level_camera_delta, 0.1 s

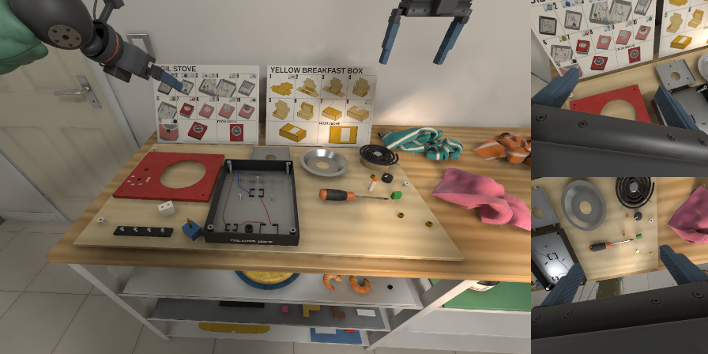R 322 108 521, 0 100 0, 100 0 -2, 110. L -263 157 552, 25 63 74, 87 18 -45, 110. Base. Camera 476, 0 66 75, 100 0 0

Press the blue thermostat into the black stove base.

R500500500 L494528464473485495500
